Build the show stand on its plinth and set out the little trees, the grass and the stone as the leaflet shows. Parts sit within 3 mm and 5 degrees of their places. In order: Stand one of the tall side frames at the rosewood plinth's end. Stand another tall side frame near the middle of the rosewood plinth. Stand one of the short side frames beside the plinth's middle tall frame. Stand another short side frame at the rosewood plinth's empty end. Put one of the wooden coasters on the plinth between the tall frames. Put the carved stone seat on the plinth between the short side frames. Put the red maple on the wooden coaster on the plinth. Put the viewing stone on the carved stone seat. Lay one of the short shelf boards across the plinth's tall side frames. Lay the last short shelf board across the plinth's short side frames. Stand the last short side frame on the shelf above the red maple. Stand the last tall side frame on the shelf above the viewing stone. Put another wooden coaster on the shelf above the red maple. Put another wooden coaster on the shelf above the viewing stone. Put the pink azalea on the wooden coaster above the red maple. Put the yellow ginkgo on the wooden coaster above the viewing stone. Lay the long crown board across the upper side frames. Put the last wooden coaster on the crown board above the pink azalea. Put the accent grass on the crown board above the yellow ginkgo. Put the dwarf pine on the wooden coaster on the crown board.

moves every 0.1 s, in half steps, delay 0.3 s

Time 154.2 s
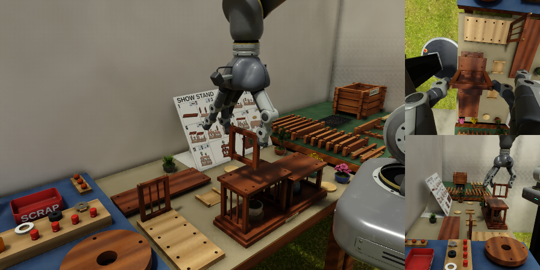C520 R524564417500600500438500578086t500442676i530602674m500551678r470595676e596449369

R500504500
hold
hold
R500500500
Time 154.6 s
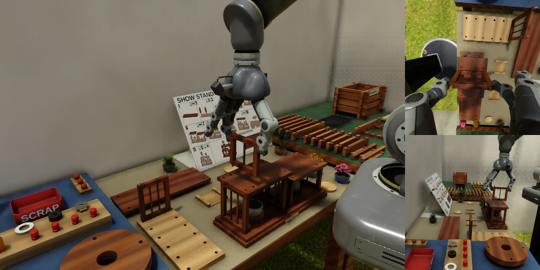C520 R523567418500600500438500579086t500442676i530602674m500551678r470595676e596449370

hold
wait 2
R495512496501500498500
R489524494499500497500
R491524497
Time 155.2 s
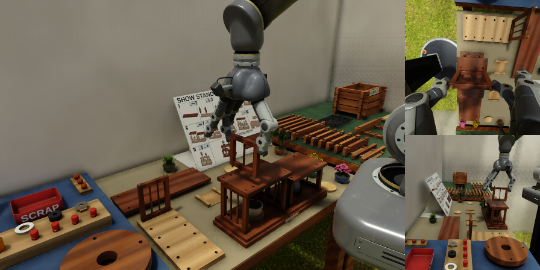C520 R524567418500600500438500579086t500442676i530602674m500551678r470595676e596449370

R496518499
R503514499
R500512500
R499512502
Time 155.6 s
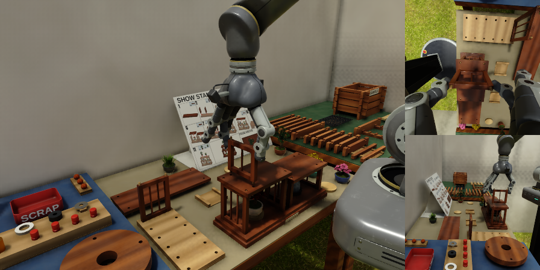C520 R522571417501600499438501579086t500442676i530602674m500551678r470595676e592449373

R500510500
R500506500
hold
hold
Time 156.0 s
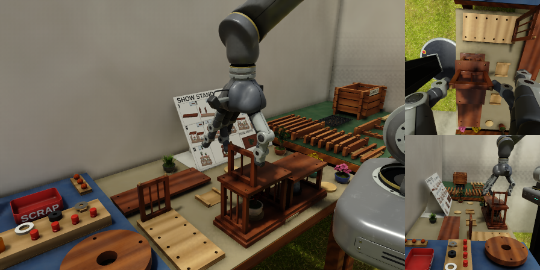C520 R522574417501600499438501579086t500442676i530602674m500551678r470595676e591450375

Rt500507500i500503498m500489499
Rt500501500i500501500m500500501
Rt500499500m500502500
Rt500497500m500503500
Rt500496500m500503500
